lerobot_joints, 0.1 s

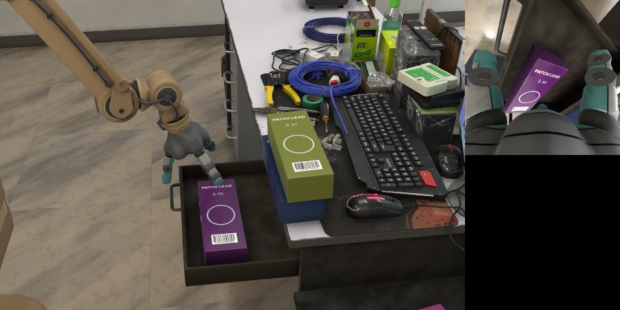R joints -12 53 150 -3 73 12, 639 120 113, 29 1 -96, 96 2 29, 133, tips 0 -80 120, 70 40 120, -70 40 119. Torso joints 24. Camera 615 -986 886, 8 83 -56, 99 -11 -2
{"j1.pos": -12.3, "j2.pos": 53.3, "j3.pos": 150.4, "j4.pos": -3.2, "j5.pos": 73.3, "j6.pos": 11.6, "grip.pos": 100, "thumb_x.pos": 0.0, "thumb_y.pos": -80.2, "thumb_z.pos": 119.7, "index_x.pos": 69.6, "index_y.pos": 40.2, "index_z.pos": 119.8, "middle_x.pos": -69.8, "middle_y.pos": 40.3, "middle_z.pos": 119.5, "t1.pos": 23.9}

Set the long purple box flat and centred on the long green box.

{"j1.pos": -7.5, "j2.pos": 55.0, "j3.pos": 147.5, "j4.pos": -1.9, "j5.pos": 74.1, "j6.pos": 6.6, "grip.pos": 100, "thumb_x.pos": 0.0, "thumb_y.pos": -79.7, "thumb_z.pos": 119.8, "index_x.pos": 69.5, "index_y.pos": 40.5, "index_z.pos": 119.9, "middle_x.pos": -69.2, "middle_y.pos": 39.5, "middle_z.pos": 119.6, "t1.pos": 23.9}
